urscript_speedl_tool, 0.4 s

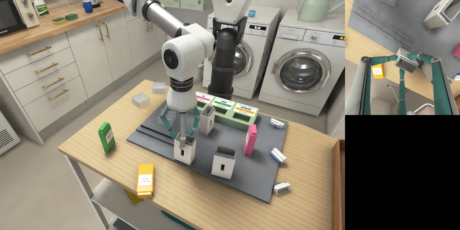R 16 500 475, 0 100 0, 89 0 -46, 34, tips 0 -22 197, 22 11 199, -21 10 198. Base. Camera 601, -2 64 77, 100 3 0

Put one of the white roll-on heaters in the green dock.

speedl(in_tool([0.002, 0.003, -0.003, 0.00, 0.00, 0.00]), a=5)
rq_move(227)
set_thumb([0.000, 0.000, 0.000])
set_index([-0.003, 0.004, 0.000])
set_middle([0.003, 0.003, 0.000])
set_base([0.000, 0.000, 0.000])
